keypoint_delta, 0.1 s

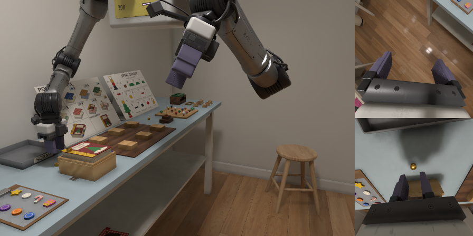R -458 370 946, 0 100 0, 33 0 94, 29. L 3 59 547, -41 83 -38, -15 34 93, 94. Base. Camera 443, 0 26 97, 100 1 0

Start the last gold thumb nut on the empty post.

R499502500507499498492499502 B500500500
